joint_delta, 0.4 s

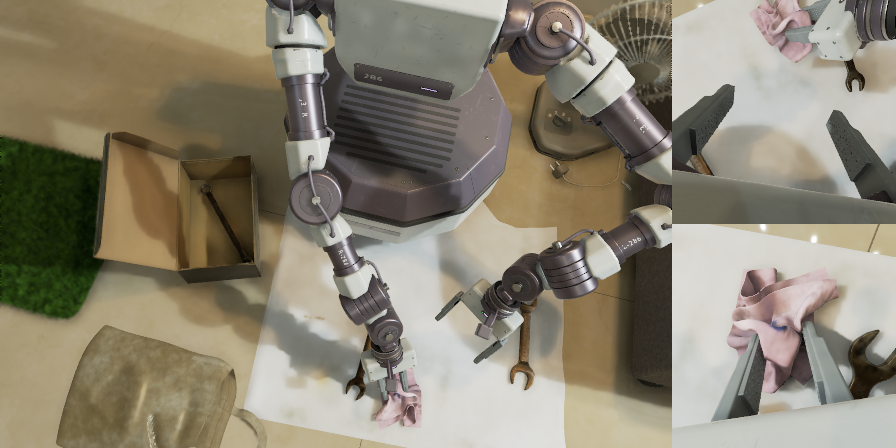R joints 54 -12 -102 33 -23 -19 89, 606 142 13, 47 31 -83, 55 -83 0, 38. L joints 62 61 -94 114 -38 -26 -91, 473 240 145, 38 -28 -88, -59 -81 0, 104. Torso joints 86. Camera 740 37 1233, -38 -10 -92, -26 97 0

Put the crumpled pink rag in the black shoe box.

R496488500474501512493480
